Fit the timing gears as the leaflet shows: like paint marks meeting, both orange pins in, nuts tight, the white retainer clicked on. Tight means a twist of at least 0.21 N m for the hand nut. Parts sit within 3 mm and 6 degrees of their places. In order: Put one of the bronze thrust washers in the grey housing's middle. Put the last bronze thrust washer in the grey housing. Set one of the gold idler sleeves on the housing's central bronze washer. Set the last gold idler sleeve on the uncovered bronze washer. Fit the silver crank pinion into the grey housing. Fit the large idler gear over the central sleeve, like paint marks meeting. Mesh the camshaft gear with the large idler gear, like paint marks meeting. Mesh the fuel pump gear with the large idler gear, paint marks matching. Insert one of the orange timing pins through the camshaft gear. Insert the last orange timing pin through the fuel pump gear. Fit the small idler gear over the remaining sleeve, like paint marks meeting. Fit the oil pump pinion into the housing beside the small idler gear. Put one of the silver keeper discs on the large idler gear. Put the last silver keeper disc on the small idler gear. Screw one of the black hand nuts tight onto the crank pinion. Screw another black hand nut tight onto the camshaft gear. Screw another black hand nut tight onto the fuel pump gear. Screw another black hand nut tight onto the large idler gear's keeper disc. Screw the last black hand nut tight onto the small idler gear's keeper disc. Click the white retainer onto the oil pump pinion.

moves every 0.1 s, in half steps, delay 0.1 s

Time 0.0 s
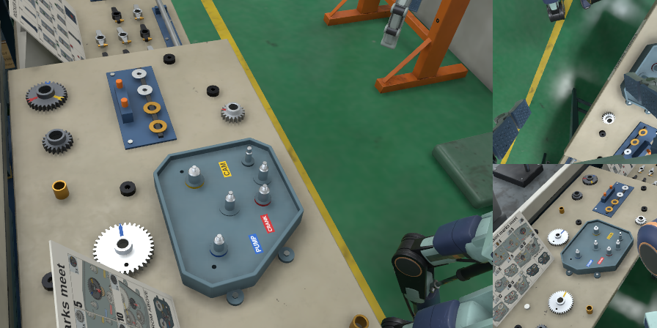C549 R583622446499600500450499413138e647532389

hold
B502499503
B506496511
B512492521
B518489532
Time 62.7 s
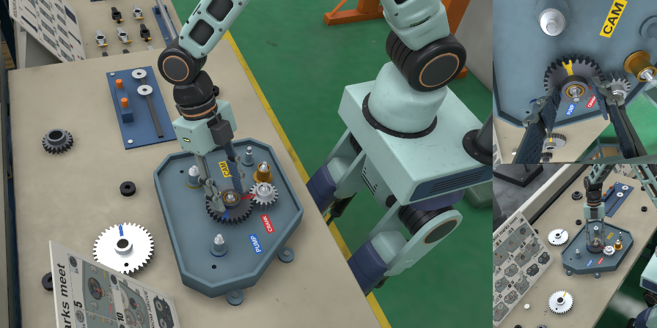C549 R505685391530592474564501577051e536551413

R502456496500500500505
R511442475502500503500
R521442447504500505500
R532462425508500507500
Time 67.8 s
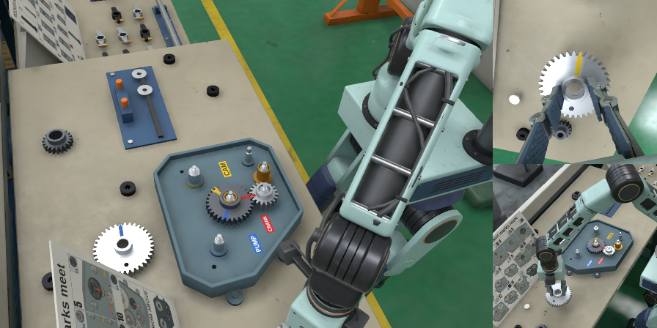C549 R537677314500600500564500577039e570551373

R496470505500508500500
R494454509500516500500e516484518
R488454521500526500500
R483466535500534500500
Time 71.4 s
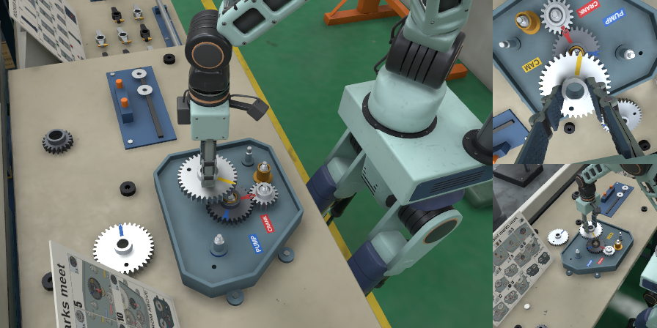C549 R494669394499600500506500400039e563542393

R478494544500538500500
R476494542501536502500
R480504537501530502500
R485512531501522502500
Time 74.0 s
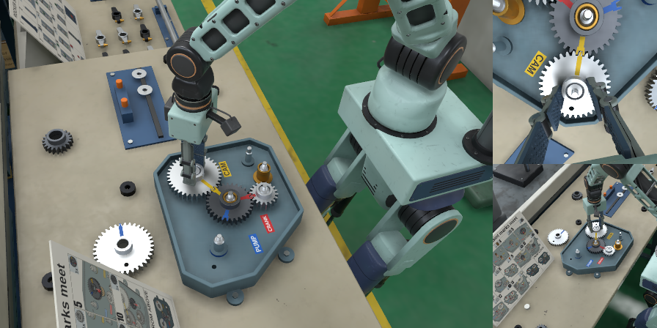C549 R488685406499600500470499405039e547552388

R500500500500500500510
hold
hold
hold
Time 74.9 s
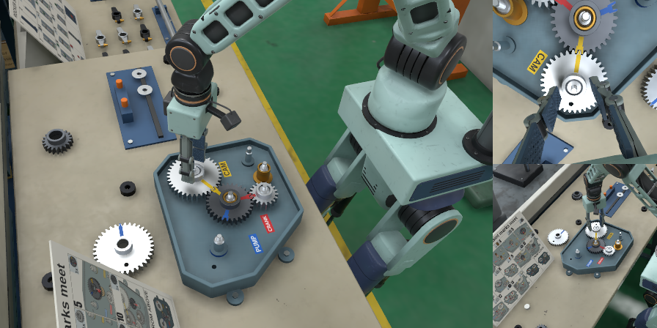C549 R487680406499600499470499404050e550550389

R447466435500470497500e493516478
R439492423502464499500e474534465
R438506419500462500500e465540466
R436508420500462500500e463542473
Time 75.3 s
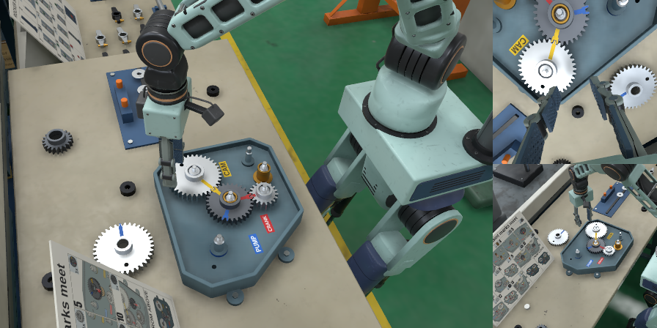C549 R477672393500600500491500400050e549552386

R438510422500464500500e459546475
R438516422498464501500e458550476
R447538432498462501500
R458560446498464501500
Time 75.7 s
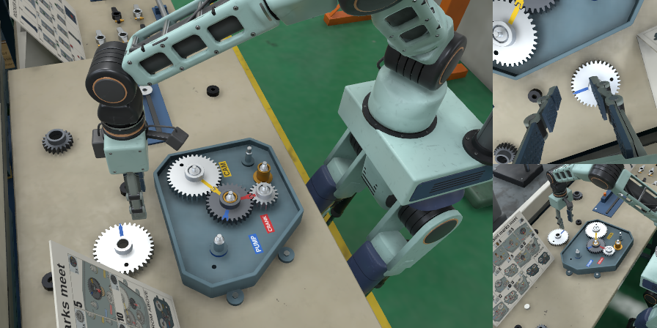C549 R463674376501600501519500402050e540563379

R475564469498474501500
R489554488498484501500
R498530497498492501500
hold
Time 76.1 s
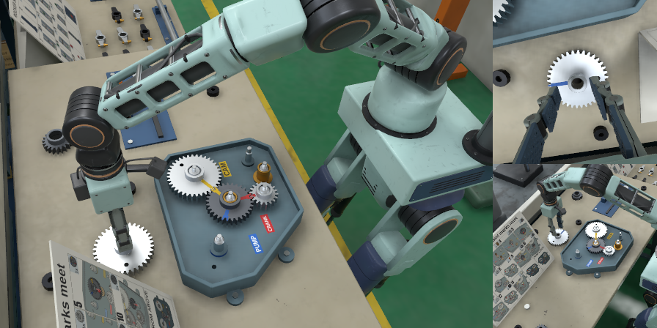C549 R457687368501600501539500408050e532573376

R501500502498500501500
hold
R500502500
R501512494
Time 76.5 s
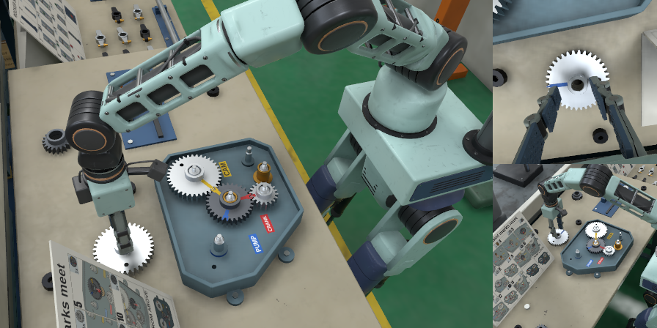C549 R457688368500600500540500409050e532573377

R501524492
R501530494
R500528500
R500516500
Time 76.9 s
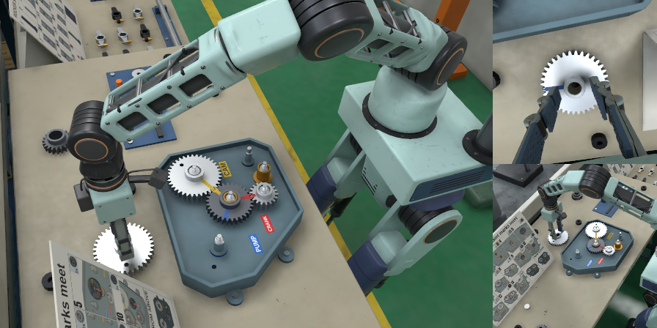C549 R457692367500600500540500408050e531576376

hold
R500500500
hold
R500500500500500500471
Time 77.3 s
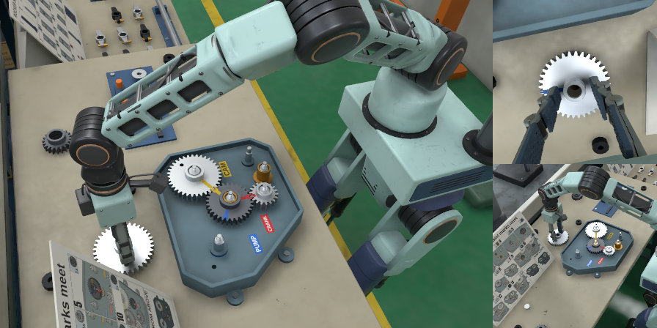C549 R457694367500600500540500408050e530577376

hold
hold
hold
hold
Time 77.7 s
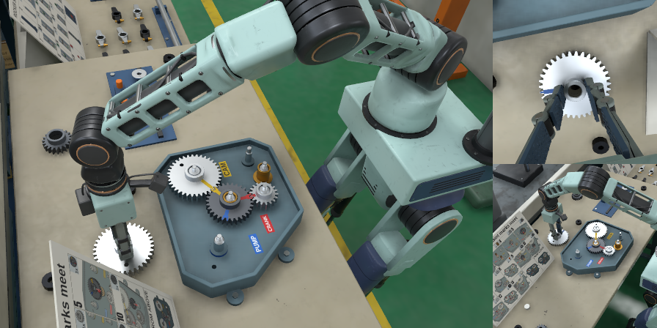C549 R457694367500600500540500408034e530577376

hold
hold
hold
R500474500
R500444500
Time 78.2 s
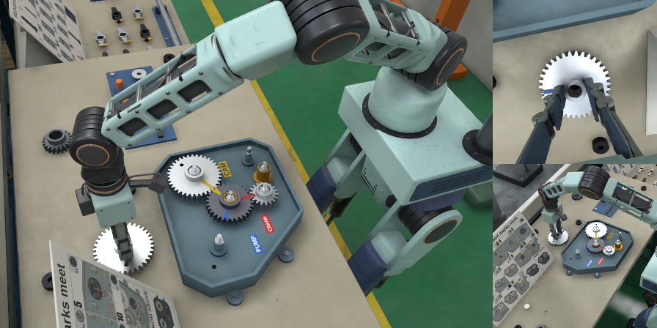C549 R457694367500600500540500408033e530577376

R497412500
R498400501
R498430501e518474504
hold
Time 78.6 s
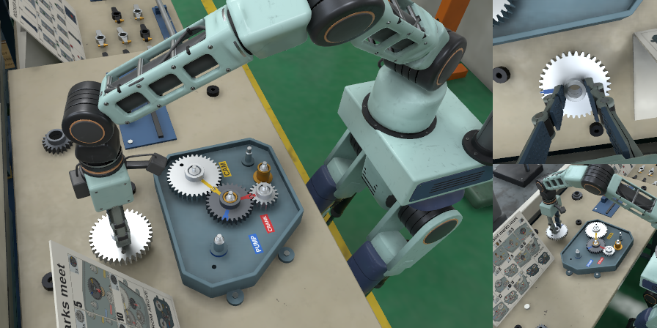C549 R457680367500600500540500409033e534570378

hold
hold
hold
hold
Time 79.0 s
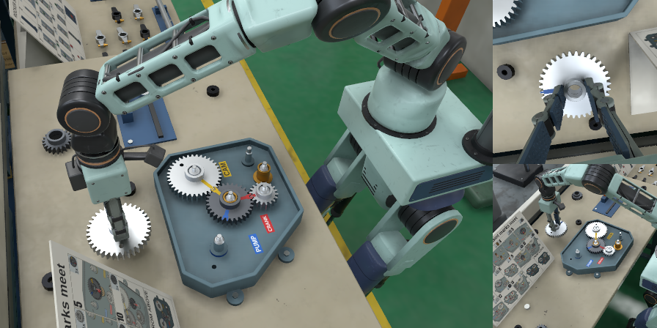C549 R457677367501600500540500408033e535569377

R500490500
hold
R501490502
hold
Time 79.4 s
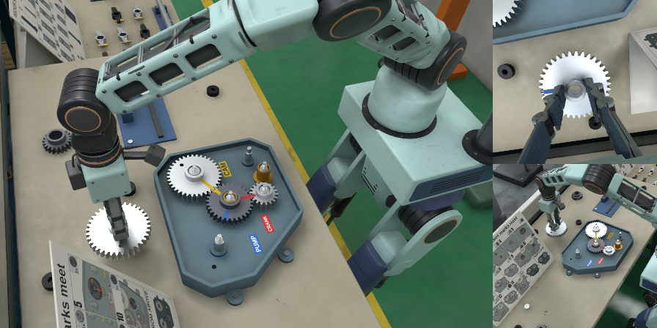C549 R457677367500600500540500408033e535569378

hold
hold
R507474500500502500500
R517456500500506500500
R543450498498516501500
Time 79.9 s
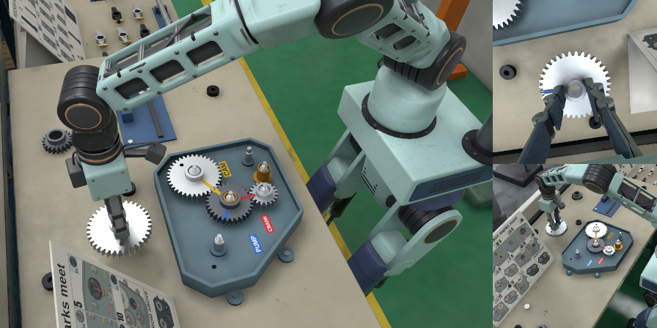C549 R458674367500600500539500408033e536568378

R572462500500524500500
R590476498500526500500
R596486499500528500500
R597492501502528499500
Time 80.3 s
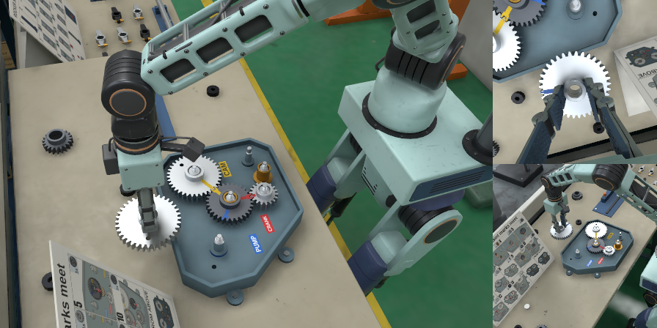C549 R473669366499600499522499403033e548557379

R597492501500528497500
R594492500499526498500e564468510
R587494500500524500500e562472509
R566502499502518499500e539484506
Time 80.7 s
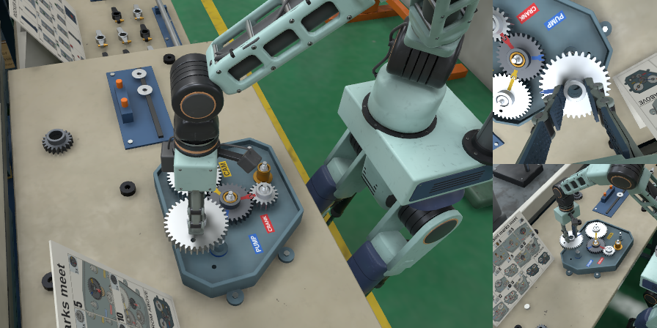C549 R494669366499600499501499400033e563548381

R539510499500512497500e516496501
R514508502e502502499
Re498500501
hold
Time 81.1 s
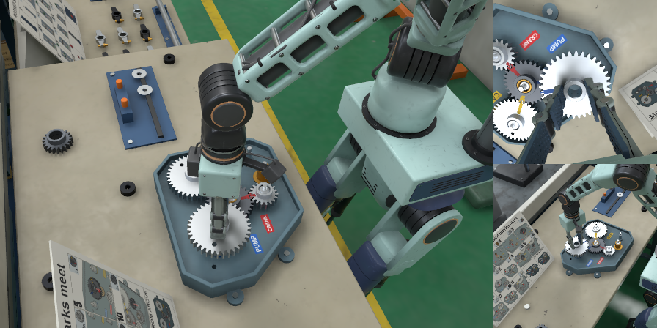C549 R502672366500600499493499400033e569546381

hold
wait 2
R502504499
R503516498
R503520500
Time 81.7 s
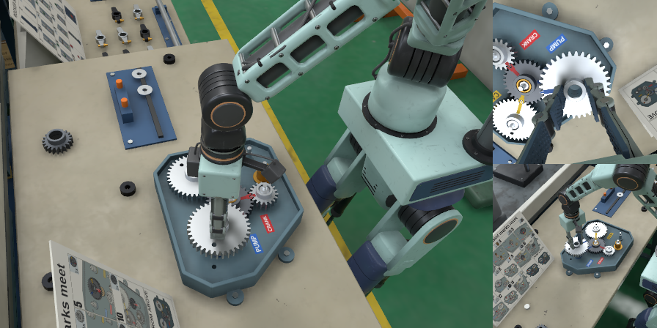C549 R502672366500600499494499400033e568547381

R501518502
R501518502
R503518500
R503518500
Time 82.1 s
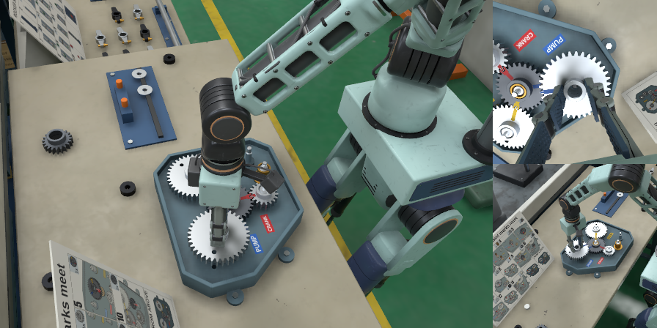C549 R502678366500600499494499400033e566549378

R500516500
R500516500
R500514500
R500504500
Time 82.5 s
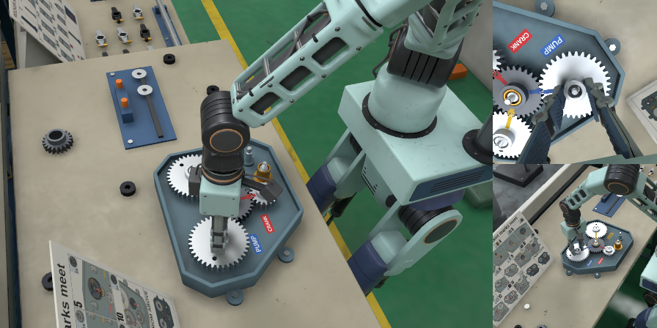C549 R502684366500600499494499400033e563551376

R500496500
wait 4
R500494500
hold
hold
R500500500500500500515
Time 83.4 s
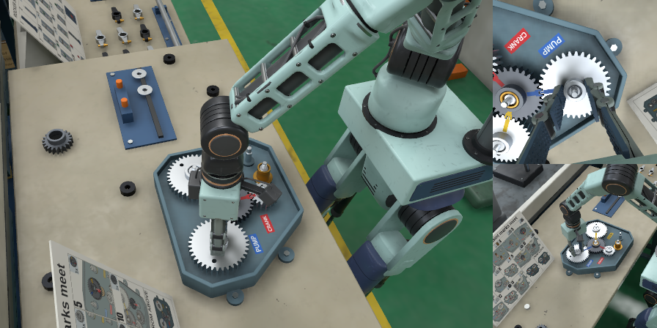C549 R502685366500600499494499400033e562552375

R500500500500500500510
hold
hold
R503502500
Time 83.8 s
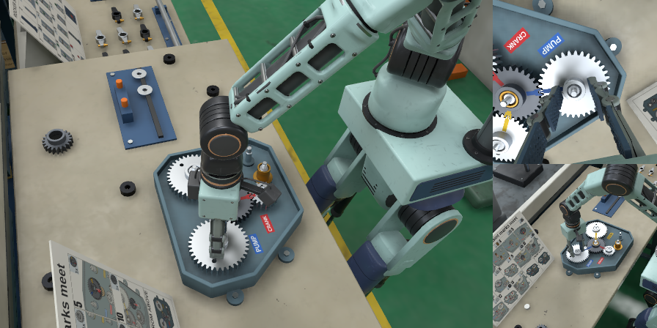C549 R502685365500600499494499400043e562552375

hold
hold
hold
R500476500
R496450505500502500488
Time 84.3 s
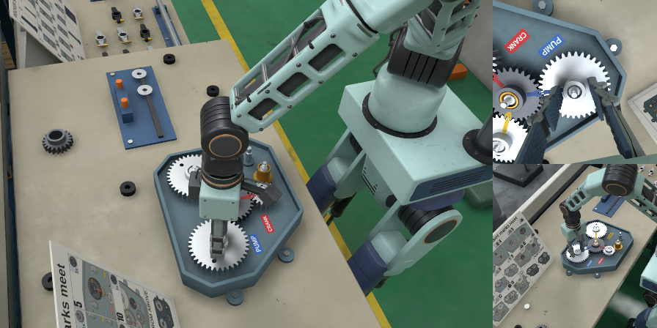C549 R502685366500600500494500400043e562552375

R485436526
R470438550500504500500
R454460573500508500500
R446488589502510499500e466504518
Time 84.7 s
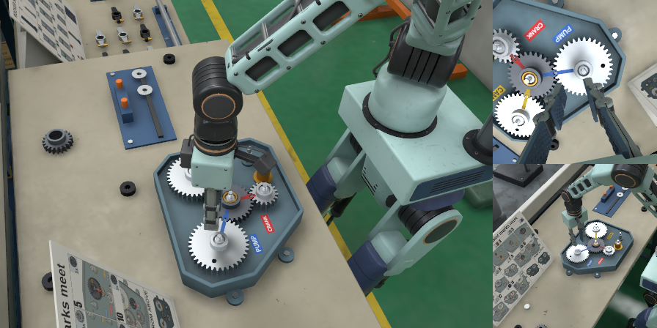C549 R497672373499600499491499400031e565547382

R444502593502508499500e454512512
R444504593500508500500e451512514
R444502593500508500500
R444502593500508500500
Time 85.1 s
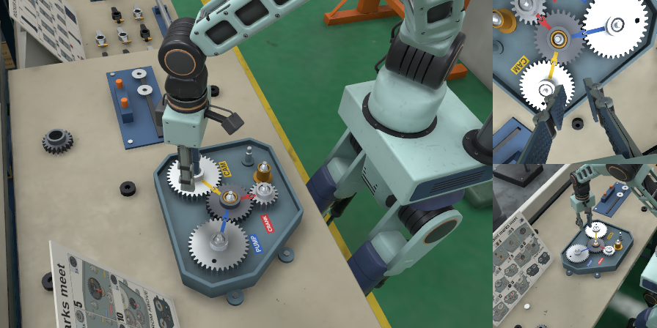C549 R486672394500600499484499401031e556548386

R444502593501508502500
R444502593501510502500
R446502592501510502500
R444504593501508502500
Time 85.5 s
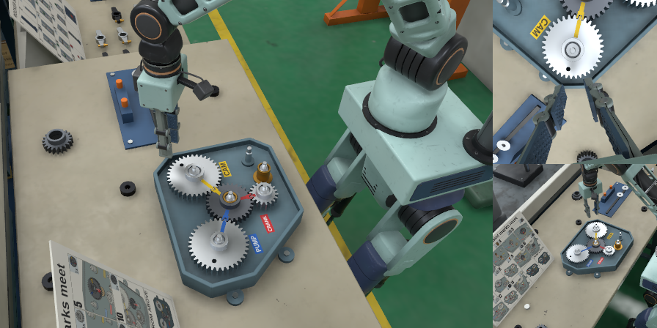C549 R473672415500600499478499403031e544552392

R445502590501508502500e443532527
R445502590500508500500
R445502590500508500500
R444504596501510502500
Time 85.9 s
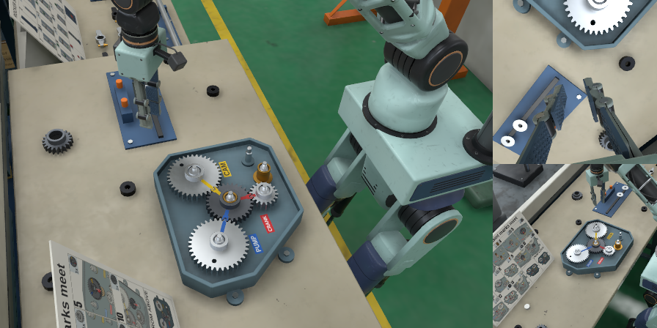C549 R461673435501600499472499404031e531559399

R446504592501510502500
R446502592501508502500
R443502594501508502500e450552554
R443504594501508502500
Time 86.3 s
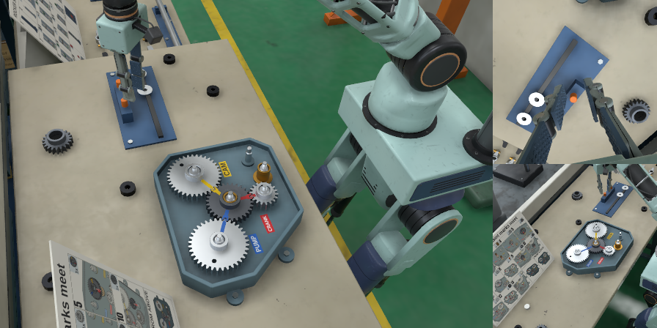C549 R450673456501600500465500406031e519568411

R445510590501508502500
R452516583500508503500
R467530556500506503500
R483538527501504502500
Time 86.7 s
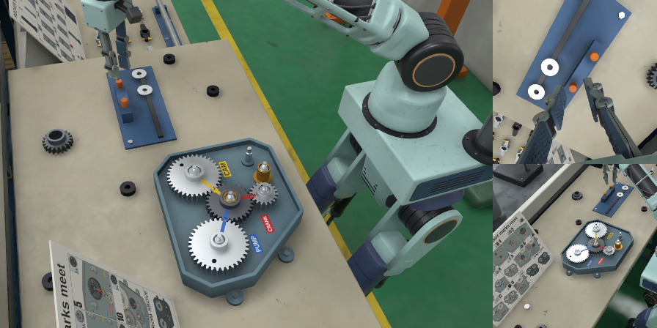C549 R439676475501600500460500408031e509581426

R493526508
R497508500
R502500499
hold
